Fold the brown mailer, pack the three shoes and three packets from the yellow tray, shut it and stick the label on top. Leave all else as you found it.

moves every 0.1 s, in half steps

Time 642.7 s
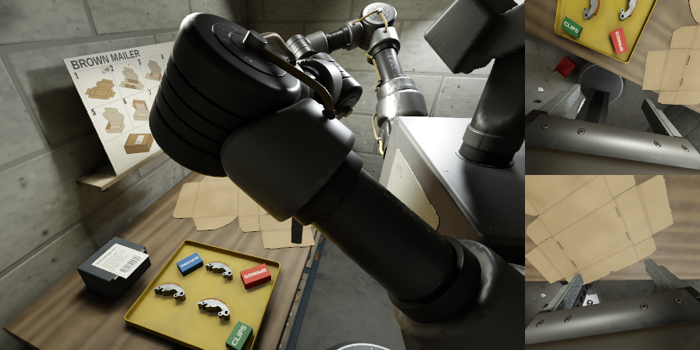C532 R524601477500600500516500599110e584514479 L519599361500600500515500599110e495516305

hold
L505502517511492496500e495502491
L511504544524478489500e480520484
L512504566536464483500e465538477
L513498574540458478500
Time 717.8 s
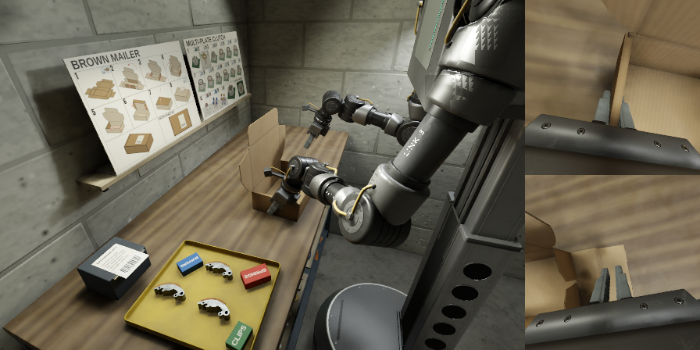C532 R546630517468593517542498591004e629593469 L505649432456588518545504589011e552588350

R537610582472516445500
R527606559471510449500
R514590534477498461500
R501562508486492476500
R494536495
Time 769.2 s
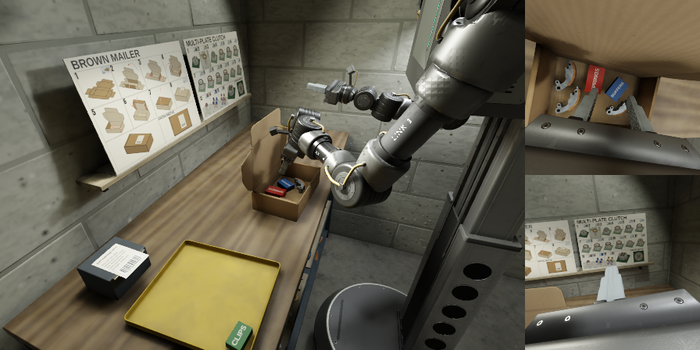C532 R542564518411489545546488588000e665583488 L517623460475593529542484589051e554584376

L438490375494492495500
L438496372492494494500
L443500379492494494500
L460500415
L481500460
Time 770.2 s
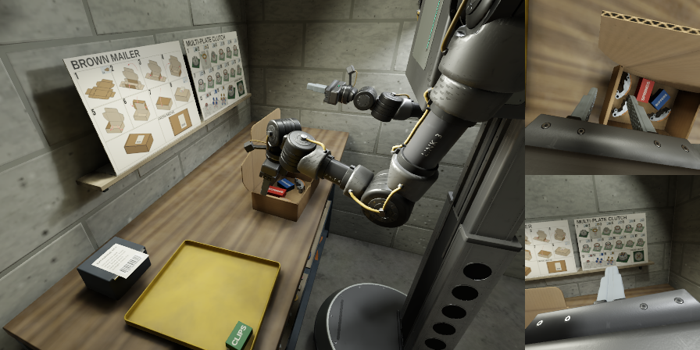C532 R542564518411489545546488588000e665583488 L501622427479595521536488592055e569590369

L445502375492494494500
L455504370492496497500
L466508366
L479514361493502502503
L491518363495504503500e530508481
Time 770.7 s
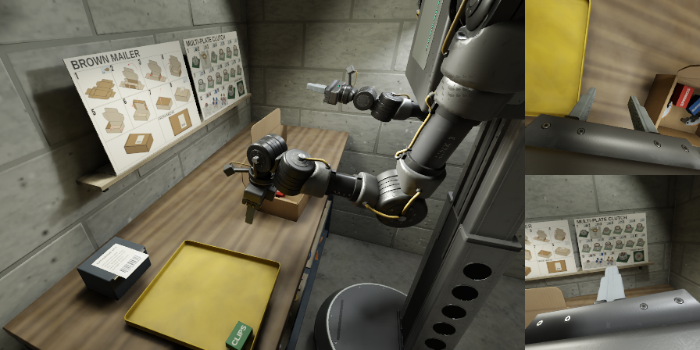C532 R542564518411489545546488588000e665583488 L492625396480597517535491593058e574590370

L495520364495506503500e530508475
L498522361495506503500e527506478
L496522362495506503503e517504485
L498522364495506503500e507502488
L498522364493506505500e496502489
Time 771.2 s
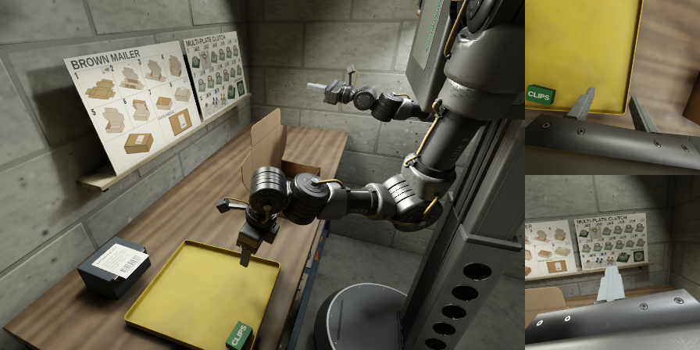C532 R542564518411489545546488588000e665583488 L492629367479597516540494592061e579591367

L498522361493506505500e483500492
L496522362493504505503e468498495
L496520362495504503500e455496495
L498520374495504503500e450496489
L498518389496504502500
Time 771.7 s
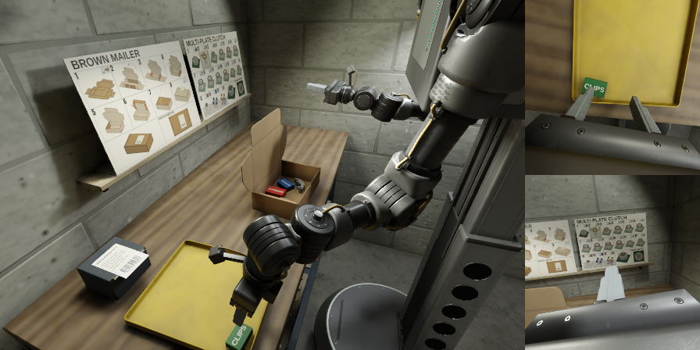C532 R542564518411489545546488588000e665583488 L491634335476596513544498590064e570590367

L499512420496504502500
L499504459
L500500487
hold
hold
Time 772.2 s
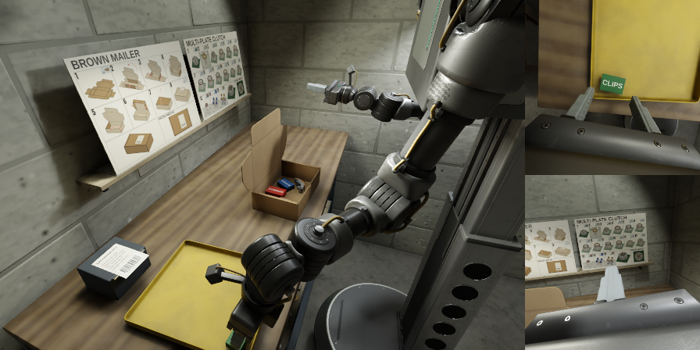C532 R542564518411489545546488588000e665583488 L491636325475596512545500589064e566590365

L493522502
L485544506500502500500
L484554508
L487546507
L491538505
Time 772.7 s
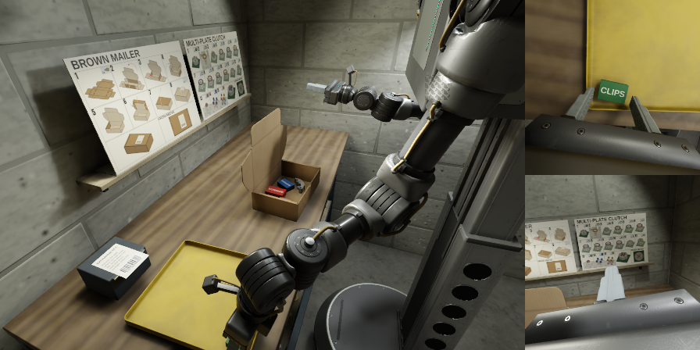C532 R542564517411489545546488588000e665583488 L488644326476596513546500589064e565590364

L492532507
L495520503
hold
hold
hold
L500500500500500500479
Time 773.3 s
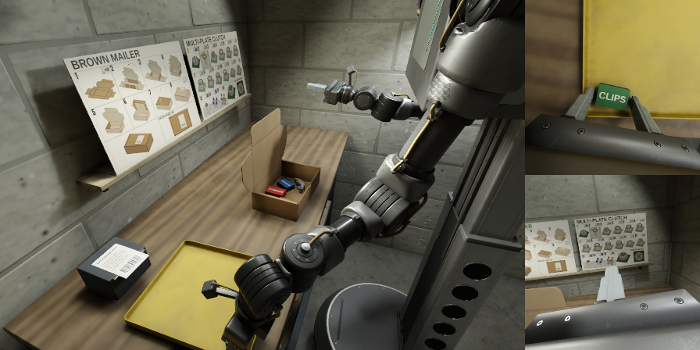C532 R542564518411489545546488588000e665583488 L487649326476596512546500589064e565590364

hold
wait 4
L500500500500500500490
hold
hold
L503448505501496498500
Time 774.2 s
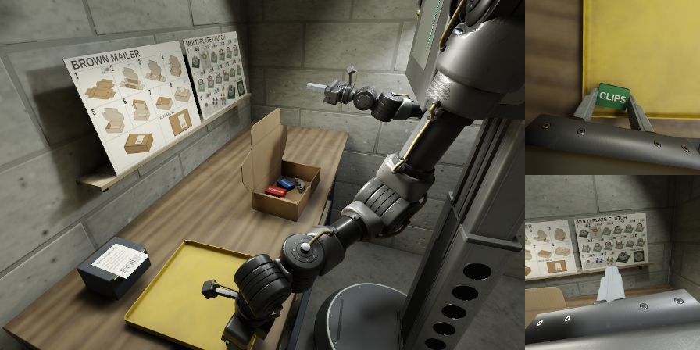C532 R542564518411489545546488588000e665583488 L487649326476596512546500589050e565590364

L509402515500492497500
L523388549500488497500
L543418585501486496500
L555450612502488497500
L559470623502488497500
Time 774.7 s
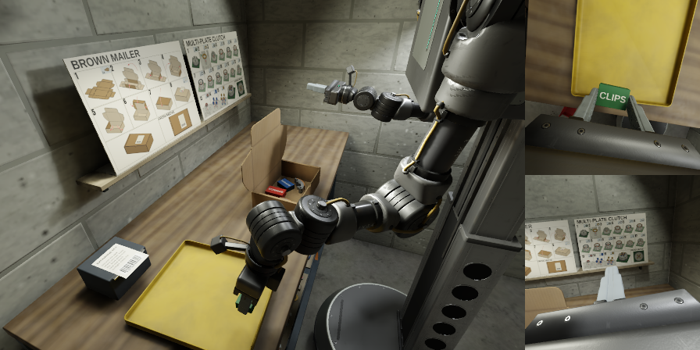C532 R542564518412489545546488588000e665583488 L494629340477597510538500593050e577592363

L559480628502488497500
L558482630502488497500
L561482629504488498500
L561482629504490498500
L561482632504490498500
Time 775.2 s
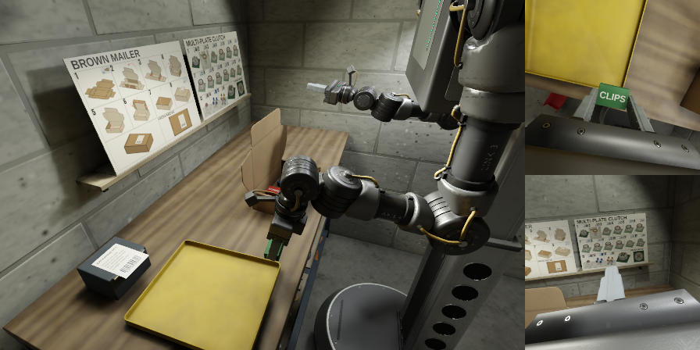C532 R542564517412489545546488588000e665583488 L508625370478597508528499596050e594593351

L558482633502490497500
L553486633504494498500
L542488637506500499500
L523494645509512502500
L506498647511522506500
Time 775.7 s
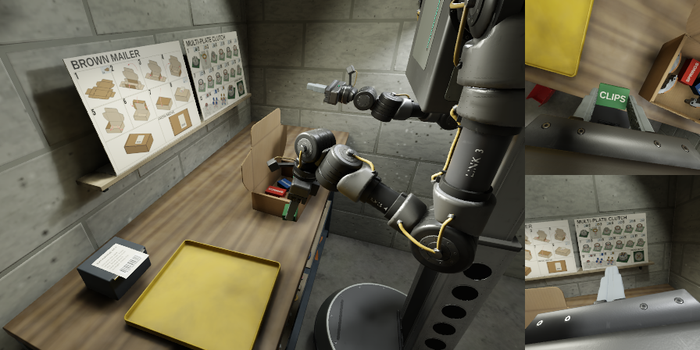C532 R542564517412489545546488588000e665583488 L519622401477597510526497597050e583593344

L494500650512528507500
L490502648511530509500
L489502649511530509500
L489504649513530510500
L486508647513530510500
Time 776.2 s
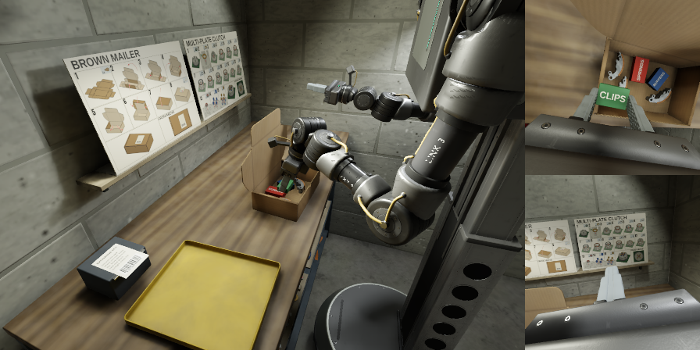C532 R542564518412489545546488588000e665583488 L517623436475594523548492587050e569591359

L484522640511530509500
L473556609498520503500
L466588570484508498500
L468598534478500495500
L480580512481498495500
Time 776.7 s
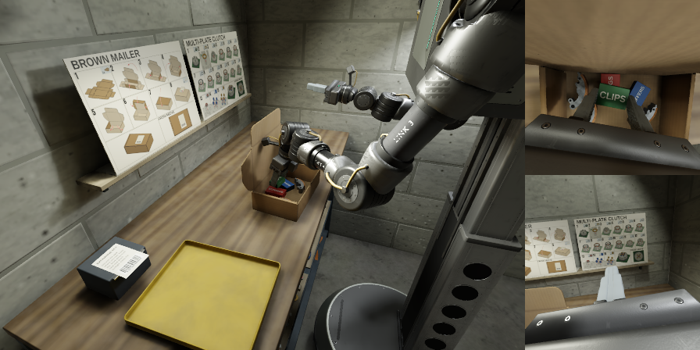C532 R542564518412489545546488588000e665583488 L511637458476595521559497581050e555585376

L493548499487498497500
L498518499
hold
hold
hold
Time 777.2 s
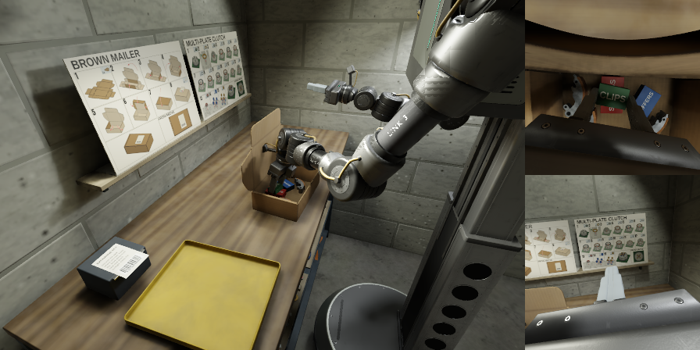C532 R542564517412489545546488588000e665583488 L510643459477596516558500581050e552583379

R470504461491486493500 L500504497498500499510
R439506422482474484500 L501498498503500500500
R419506393476464479500 L513462500524498501500
R416506390476464476500 L522420497549498503500
R420506388476462476500 L522394485561500510500
